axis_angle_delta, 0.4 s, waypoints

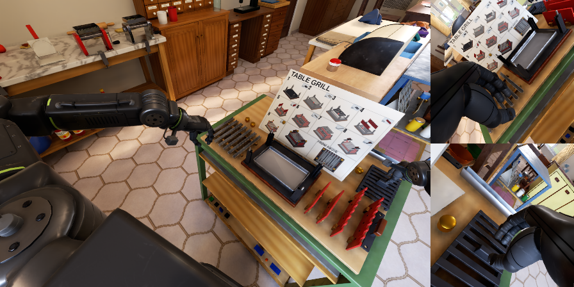R 717 -358 76, 6 -2 -100, 95 -31 7, 23, tips 13 22 104, 20 57 105, 5 57 105, -9 34 55, -18 33 50. L 431 258 215, 8 -6 -99, -82 57 -10, 16, tips 13 -25 104, 20 -53 105, 5 -54 105, -8 -34 55, -18 -33 50. Base. Head 29 49. Camera 122 39 639, 57 32 -75, 49 -87 0

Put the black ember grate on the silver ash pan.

right position: 0.0 -0.1 -3.5; rotation: -0.27 -0.76 -0.59 0.8; gripper: 2.4; thumb: 0.0 -0.1 0.0; index: 0.0 0.1 0.0; middle: 0.0 0.0 0.0; ring: 0.0 0.0 0.0; little: 0.0 0.0 0.0
left position: 0.0 0.0 0.0; gripper: 1.6; thumb: 0.0 -0.1 0.1; little: 0.0 0.0 0.0
base: 0.0 0.0 0.0
